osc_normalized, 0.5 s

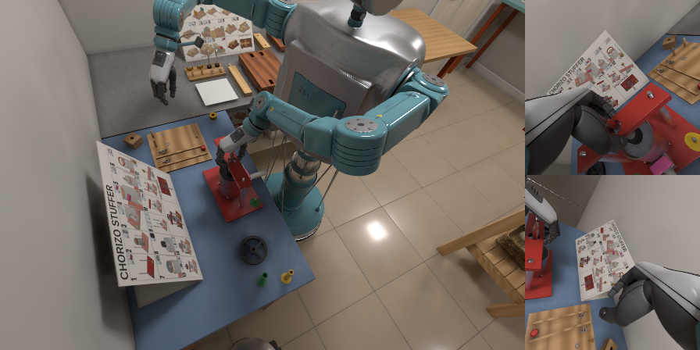R 451 -328 302, 0 0 -100, 91 42 0, 12, tips 15 28 124, 16 67 125, 6 44 74. L 411 -76 196, 0 1 -100, -95 30 1, 36, tips 15 -22 124, 21 -72 125, 4 -73 125. Base. Camera 730 286 840, -45 -33 -83, -70 71 10

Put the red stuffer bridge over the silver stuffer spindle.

[0.000, 0.000, 0.000, 0.000, 0.000, 0.000, 0.75, 0.000, 0.000, 0.000, 0.000, 0.000, 0.000, 0.000, 0.000, 0.000, 0.010, -0.002, -0.022, 0.000, 0.000, 0.000, 0.57, 0.000, 0.000, 0.000, 0.000, 0.000, 0.000, 0.000, 0.000, 0.000, 0.000, 0.000, 0.000]
